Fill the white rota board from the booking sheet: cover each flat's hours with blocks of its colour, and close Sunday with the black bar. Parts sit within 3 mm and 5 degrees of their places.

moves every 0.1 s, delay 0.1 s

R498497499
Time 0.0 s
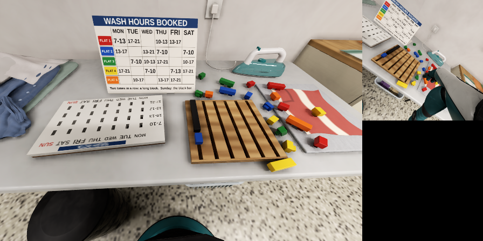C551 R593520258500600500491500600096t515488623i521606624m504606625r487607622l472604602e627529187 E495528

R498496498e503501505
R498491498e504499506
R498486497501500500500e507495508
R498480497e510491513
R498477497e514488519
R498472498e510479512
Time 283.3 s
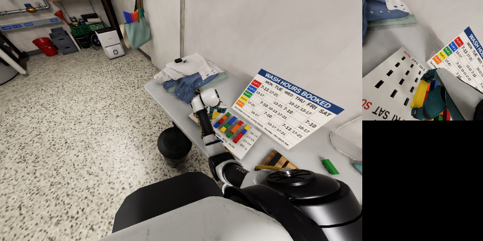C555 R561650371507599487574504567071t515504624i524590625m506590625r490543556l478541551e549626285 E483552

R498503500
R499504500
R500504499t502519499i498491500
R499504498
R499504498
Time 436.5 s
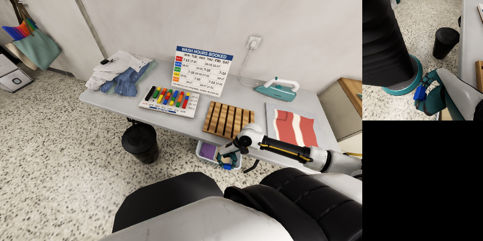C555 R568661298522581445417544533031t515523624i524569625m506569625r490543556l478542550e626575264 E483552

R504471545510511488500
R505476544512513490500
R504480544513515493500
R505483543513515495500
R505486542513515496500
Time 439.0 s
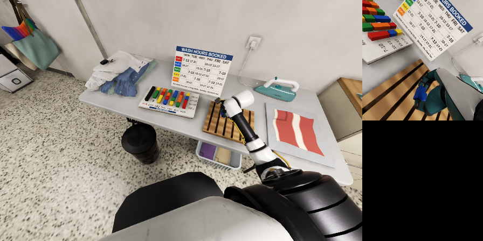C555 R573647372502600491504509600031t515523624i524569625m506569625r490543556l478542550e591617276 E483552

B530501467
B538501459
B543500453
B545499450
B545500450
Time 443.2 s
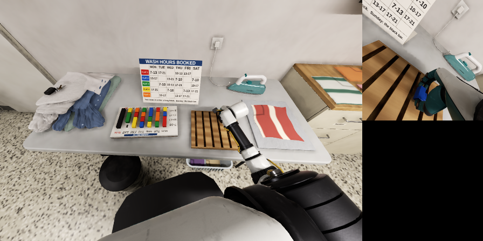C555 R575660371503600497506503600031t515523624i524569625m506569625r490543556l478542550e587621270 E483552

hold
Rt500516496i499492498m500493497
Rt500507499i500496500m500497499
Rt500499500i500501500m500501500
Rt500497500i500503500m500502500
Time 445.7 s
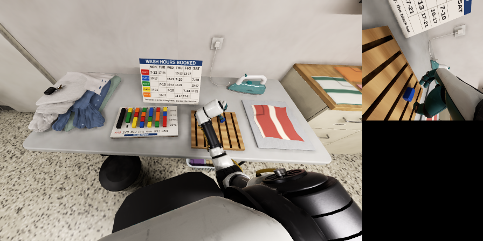C555 R571650371557582498503500600047t515516624i524578626m506577625r490540566l479539560e556630273 E483552

hold
hold
R502507499
R505515499
R507520499
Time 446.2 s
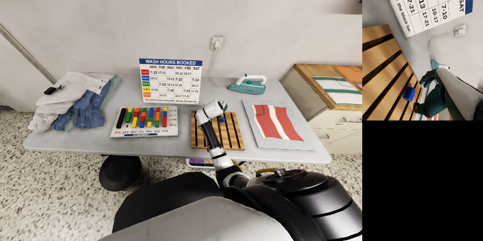C555 R572652371557582498504500600047t515516624i524578626m506577625r490540566l479539560e556630273 E483552

R506519499
R505517499
R503512499
R501506499
hold
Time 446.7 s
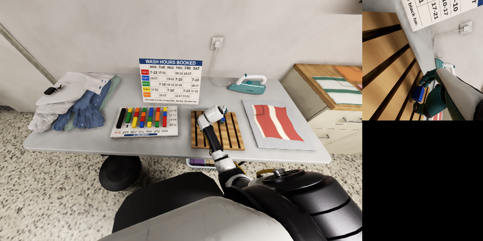C555 R574660371557582498504500600047t515516624i524578626m506577625r490540566l479539560e558631271 E483552

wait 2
Rt500505500i500495500m500495500
hold
R500498499t500505500i500494500m500495500
Rt500504500i500494500m500495500
Rt500504500i500494500m500495500
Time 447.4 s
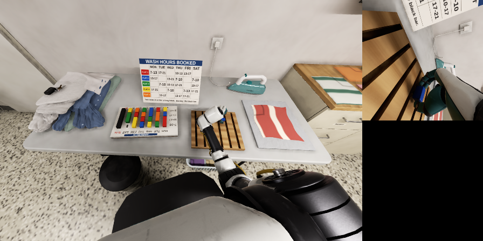C555 R574661371557582498504500600038t515520624i524573626m506573625r490540566l479539560e559631270 E483552

Rt500504500i500494500m500495500
Rt500503499i500498499m500499499
Rt501510498i499496499m500497499r500500498l500500498
Rt501517496i499493498m500494498r500500497l501500497
Rt501518496i499492498m500493498
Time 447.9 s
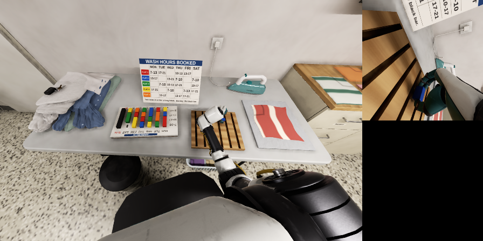C555 R574661371557582498504500600032t515522624i524569626m506569625r490540565l479539559e559631270 E483552

Rt501518496i499490498m500491497r500500497l501501497
R499496499r500500497
R499486499l500500498
R498475500501500502500r500500497l500500498
R495472501501500508500
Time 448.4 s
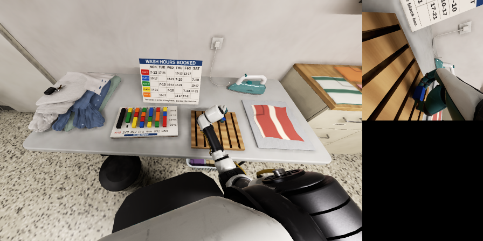C555 R574658371557582498504500600031t515523624i524568626m507569625r491540561l479540555e559631270 E483552

R491476500501500514500r500501497l500501498
R487483500500500519500
R487489501500500520500
R487493501501500521500t502518496r499501499l500501498
R487496501501500521500
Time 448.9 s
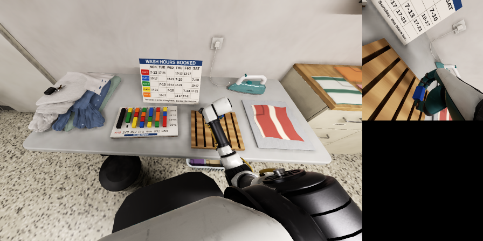C555 R569650372533594499503500600031t515523624i524568626m507569625r491541557l479541552e565629274 E483552

R487497500501500521500
R487497501501500521500r500501499
R487498501501500520500
R487499501501500520500
R487499501501500521500
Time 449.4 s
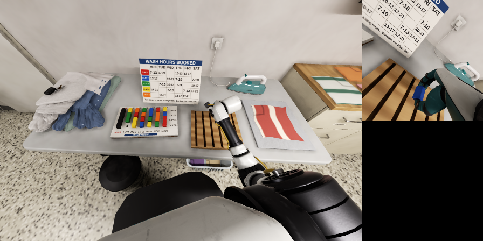C555 R561650372499600500503500600031t515523624i524568626m507569625r490542556l478541551e577625273 E483552

R488499501501500521500
R488499501501500521500
R488499501501500521500
R487500501501501521500
R487500501501501520500
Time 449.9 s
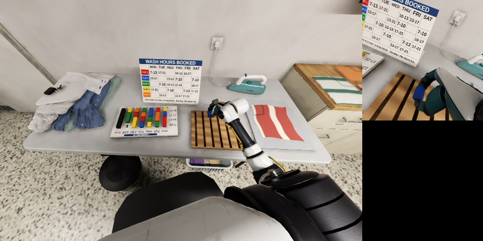C555 R553650373464593501503500600031t515523624i524568626m507569625r490542556l478541551e589620271 E483552

R487501501501500520500
R487501501502500521500
R487503501501500521500
R487503501501500519500
R488503502501500518500
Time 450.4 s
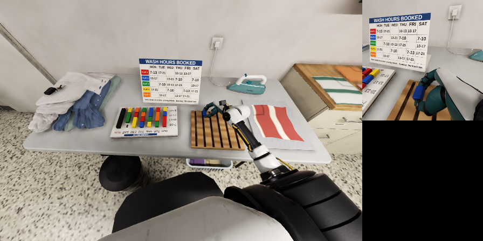C555 R546651374434575502503501600031t515523624i524568626m507569625r490542556l478541551e594617269 E483552

R489505501501500516500
R491507500501500513500
R493509500501500510500
R496511500
R498511499500500502500
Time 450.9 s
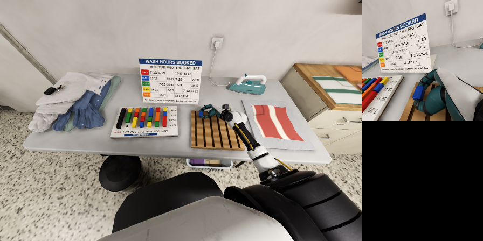C555 R541654375419558503503500600031t515523624i524568626m507569625r490542556l478541551e593618269 E483552

R498507499
R499503499
hold
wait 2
R499499499500501500500
R499501499
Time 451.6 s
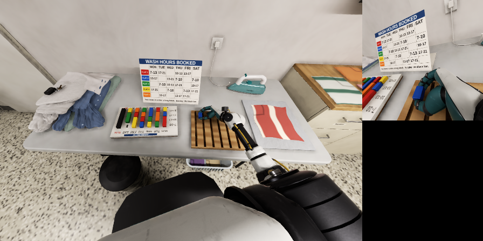C555 R541657375418557503503500600031t515523624i524568626m507569625r490542556l478541551e591619270 E483552

R499504499
R500504499500501500500
R500502499
R499501499
R499501499
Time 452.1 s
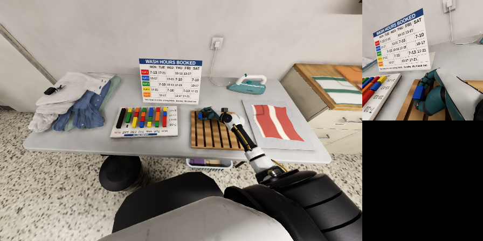C555 R541659375418557504505500600031t515523624i524568626m507569625r490542556l478541551e591619269 E483552

Rt503518496i499490497r500501500
hold
hold
hold
Rt501517496i499491498
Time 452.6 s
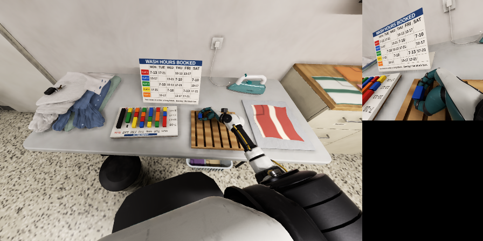C555 R541660375418557504505500600031t517523624i524568625m507569625r490543556l478541551e590620269 E483552

Rt500508499i499496499m499496499
Rt500499500i500501500m500501500
Rt500498500i500502500m500502500
Rt500496500i500504500m500505500
Rt500495500i500507500m500507500r500499502l500499501
Rt499496500m500505500r500497504l500499503
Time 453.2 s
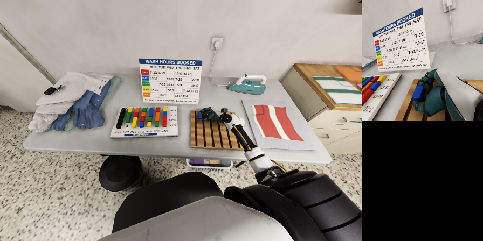C555 R541660375418557504505500600038t516519625i524572626m507572625r490543556l478541551e590620269 E483552

R499498500t499499500i500503500r500498506l501498506
Rr500500504
R502491499500499500500t499501500r500500503l500500503
R507479499r500500502l500500502
R509473500500495497500r500500502l500500502
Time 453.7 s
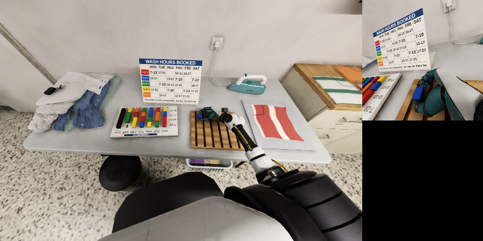C555 R542658375418557503504501600044t515517625i524576626m507576625r490541563l479539557e591619269 E483552

R506475500501489493500r500500502
R502480501502484490500r500500502l500500502
R499486501502483489500
R498489502503482489500
R497492501503482490500
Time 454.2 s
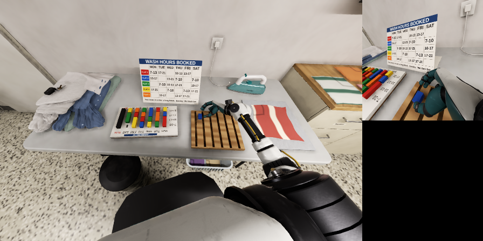C555 R544650375426566490486499599044t515517625i524576626m507576625r490541565l478539559e596613275 E483552

R497493501504482490500
R496494500505482490500
R496494500506483490500
R495494499506483490500
R495495499506482490500
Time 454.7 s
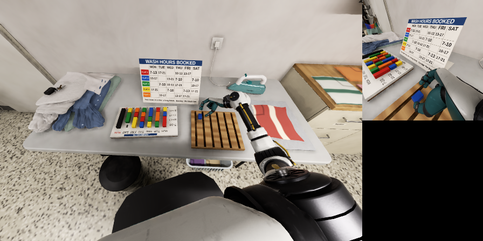C555 R543647375446580475454496589044t515517625i524576626m507576625r490541566l478539560e591612285 E483552

R495495500507482491500
R495496500508482492500
R495496499508482492500
R495497498508482493500
R495497498509483493500
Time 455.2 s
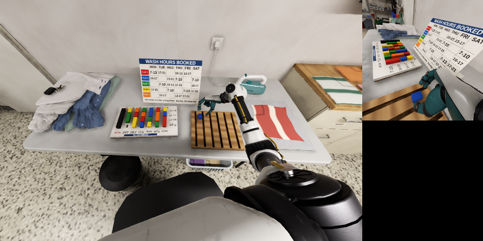C555 R542647375464589472431495572044t515517625i524576626m507576625r490541566l478539560e583612292 E483552

R495497498510483494500
R496497498510482494500
R496497498510482495500
R495498498510482496500
R495498498511482497500
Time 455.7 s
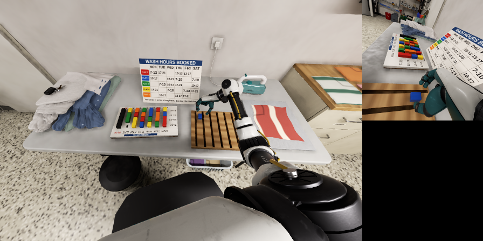C555 R541646374482596479412493547044t515517625i524576626m507576625r490541566l478539560e578612297 E483552

R495498498511482497500
R496498497511483498500
R496498497511483499500
R497498497510485499500
R497498498508487499500
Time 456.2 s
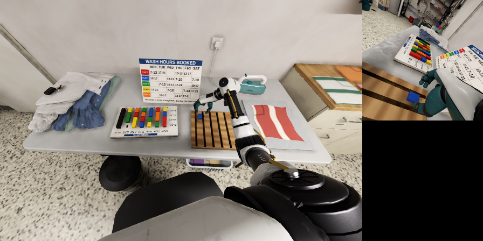C555 R539647374490599495401490514044t515517625i524576626m507576625r490541566l478539560e574612298 E483552

R498498499505492500500
R499498499502496500500
R500498499501499500500
hold
R499499498
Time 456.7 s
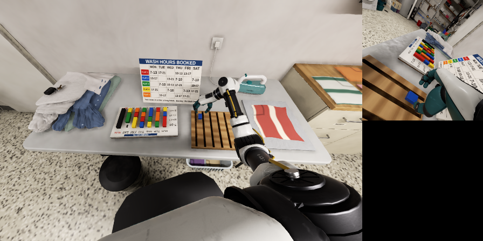C555 R539646374490600500401490503044t515517625i524576626m507576625r490541566l478539560e573612299 E483552

R499501498t500506500i500494500m500495500
R500508499500502500500
R500516499500503500500m500495500
R500520498500503500500t500504499i499498499
R500519498t500509498i499495499m500496499r500500498l501500498
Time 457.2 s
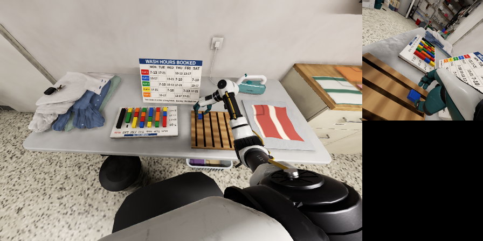C555 R539651374490600501401490506033t515523625i524570626m507571625r490541566l478539560e573613298 E483552

R500516499t499500500i499500500m500499500r500499501l501500500
R499512499t500498500i500501500
R499505499t500496501m500502501l500500501
Rm500501500
hold
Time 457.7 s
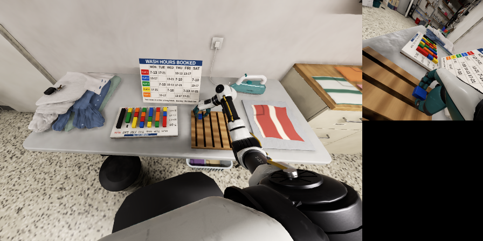C555 R539658374490600501401490507031t515524624i523570625m507570625r490540566l479539560e572615296 E483552

hold
Rt500505500i500497500m500495500
hold
Rt500505500i500497500m500495500
Rt500504500i500497500m500495500
Rt500499500i500497501m500499500
Rt500499500i500497501
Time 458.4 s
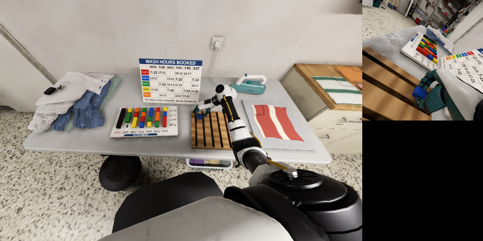C555 R539658374490600501401490507022t515528625i523567625m507565626r490540566l479539560e572615296 E483552

Ri500495500m500501500
Ri500493500
Rt500506499i500497499m500497499r500501499
Rt501513497i499496498m499494498r500500498l500500498
R499491499t502520494i499493497m499492497r500500497
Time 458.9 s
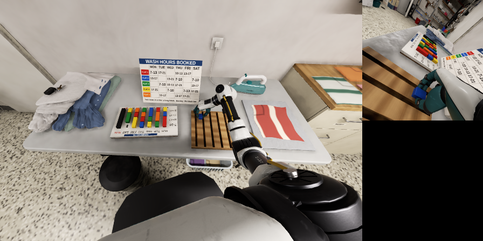C555 R539658374490600501401490507022t515526625i524562626m507565625r490540566l479539560e572615297 E483552

R499478499i499492497r500500497l501500497
R489470501501504501500i499491497m500492497r500500497
R473470505502511503500t502517495r500500497l501501497
R459479508503516504500r500500497
R453489509505519504500r500500497l500500498
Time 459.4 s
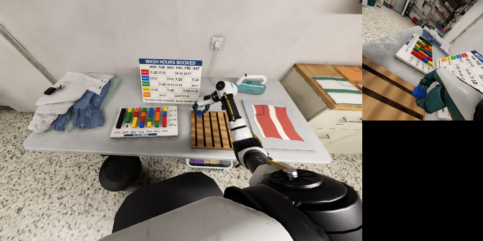C555 R535649375489599503402489513019t515529624i524563625m506564625r491540562l479540556e572615296 E483552

R451499509506520504500r500500497l500500498
R451503509506520504500
R456503508505517504500r499501498l500501498
R464502506504514503500
R477501504503509501500
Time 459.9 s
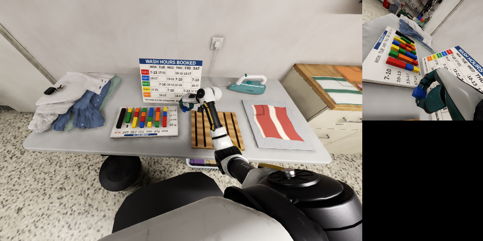C555 R512647381484598515412480542019t515529624i524563625m507564625r491540558l479540553e553623290 E483552

R489500501502505500500r500501499l500501499
hold
hold
Rr500502499
B500500501
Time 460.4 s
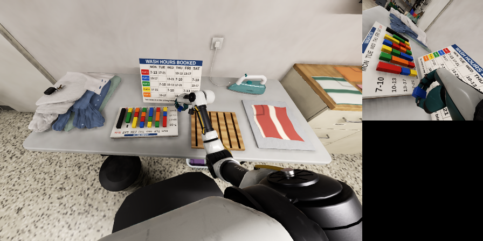C555 R506648382485597519416477549019t515529624i524563625m507564625r490541557l478542551e547625287 E483552

R499498499 B500500508
B500500521
B500500535
B500500547
B500500558
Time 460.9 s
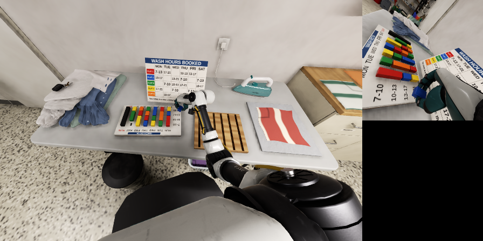C555 R506648382485597519416477549019t515529624i524563625m507564625r490543556l478542551e547625287 E483552

B500500567
B500500573
B500500575
B500500576
B500500573
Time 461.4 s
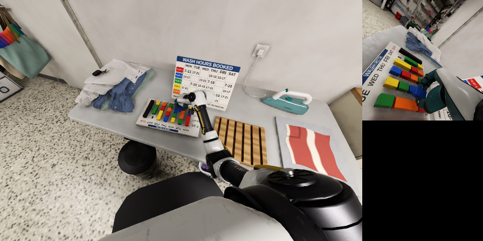C555 R506648382485597519416477549019t515529624i524563625m507564625r490543556l478542551e547624287 E483552

B500500568
B500500559
B500500549
B500500536
B500500523
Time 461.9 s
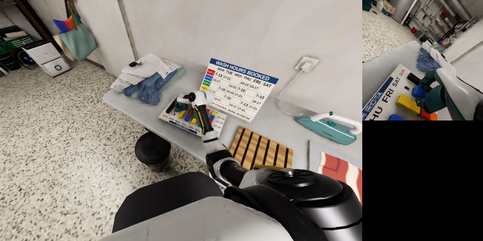C555 R506648382485597519416478549019t515529624i524563625m507564625r490543556l478542551e547625287 E483552

hold
hold
Rt503517495m499491497 B500500500
R499500499
R498502499
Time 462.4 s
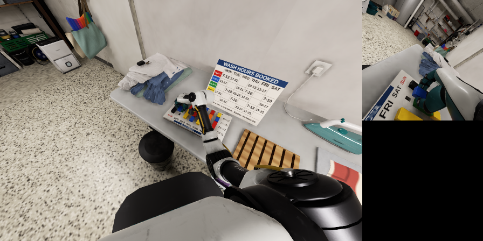C555 R506648382485597519416477549019t515529624i524563625m506563625r490543556l478542551e547625287 E483552

R498504498501500501500
R498504498
R499504498
R499504499
R499505499
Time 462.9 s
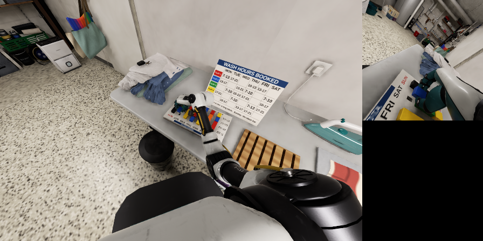C555 R506650382484597519416476549019t516529624i524563625m506563625r490543556l478542551e547625286 E483552

R499505499
R499505499
R500505499
R500504499
R500504499
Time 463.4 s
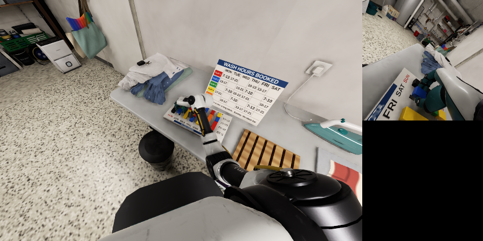C555 R505654382484597519416476549019t516529624i524563625m506563625r490543556l478542551e547625286 E483552

R500504499
R499504499
R499503499
R499501497499499499500t501518495
R501500496497499498500
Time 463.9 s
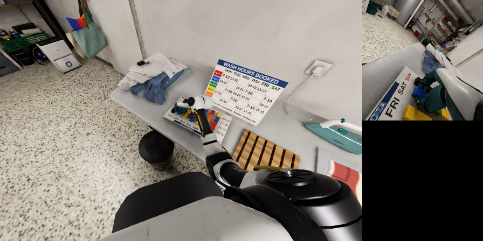C555 R506657382484597519416476549019t516529624i524563625m506563625r490543556l478542551e547625285 E483552

R500499497494499497500
R499499501490500496500
R498501503490500495500
R498503502493500496500
R498504501497500497500
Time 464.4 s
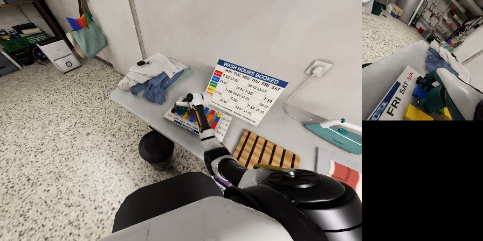C555 R506657382489599508415486550019t515529624i524563625m506563625r490543556l478542551e544623290 E483552

R499503500
R499503500
R499501500500500500500
hold
hold
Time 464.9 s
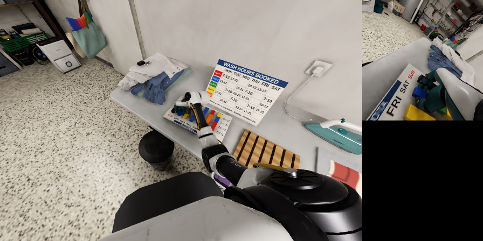C555 R505660382491599505414490550019t515529624i524563625m506563625r490543556l478542551e542622292 E483552

Rt500511497i499494499m500495498
R500498499t500502500i500499500m500499500
R500497499t500498500i500502500m500502500
R500496499t500496500i500504500m500504500
R500488499t500496500i500504500m500504500
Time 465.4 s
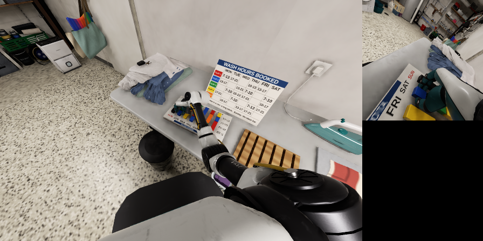C555 R505659382491599505414490550022t515527625i524565626m506565626r490543556l478542551e542622292 E483552

R501477500
R508464502t500499500m500502500r500498502l500499502
R517457505i500501500r500497504l500499503
R529458508r500498506l501497504
R538464511l501499505
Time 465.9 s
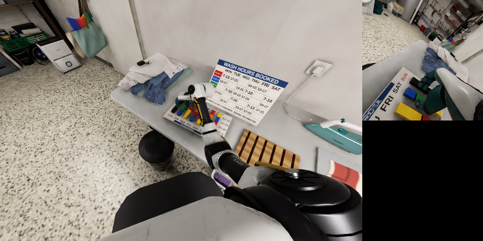C555 R510646384491599506414490550029t515524625i524568626m506569625r490540559l478541553e545620295 E483552

R545472513r500500502l500500503
R548477515r500500502l500500503
R548483514r500500502
R547486514
R541490512r500500502l500500501
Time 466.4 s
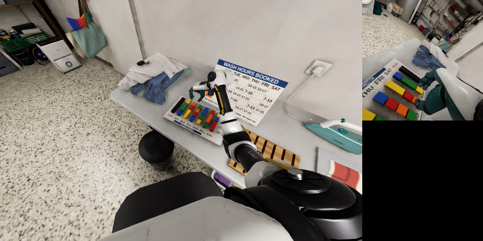C555 R530635390491599505414490550029t515524625i524569626m506569625r490540563l479539558e563612302 E483552

R531492509r500500502
R517495504
Rt500501500
hold
hold
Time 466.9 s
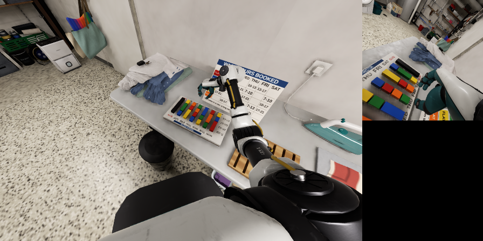C555 R543632395491599505414490550029t515525625i524569626m506569625r490540566l478539559e571607306 E483552

hold
hold
R499499498
hold
R499499498
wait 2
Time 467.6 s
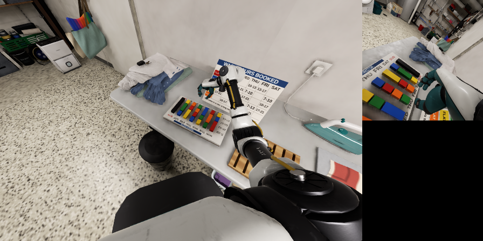C555 R543633395491599505414490550028t515525625i524569626m506569625r490540566l478539559e571607305 E483552

hold
hold
hold
hold
hold
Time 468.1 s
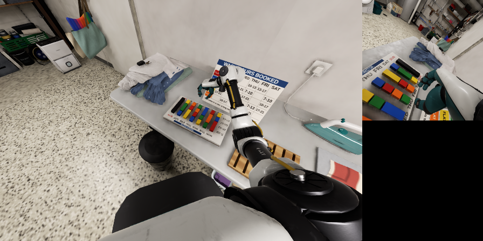C555 R543633394491599505414490550028t515525625i524569626m506569625r490540566l478539559e571607305 E483552

done
